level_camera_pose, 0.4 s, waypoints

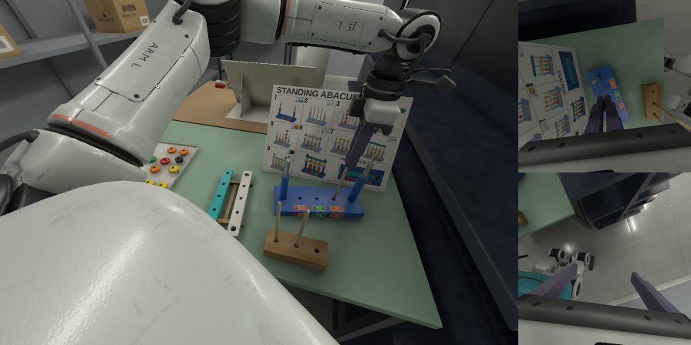R 366 206 -200, 0 100 0, 70 0 -72, 128. L 231 309 362, 0 100 0, -27 0 -96, 7. Base. Head 46 44. Camera 493, 0 69 72, 100 0 0
R592551200500600500570500428128 L558577340500600500473500404007 B500500500 E500500

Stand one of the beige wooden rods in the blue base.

L558580341500600500473500404000
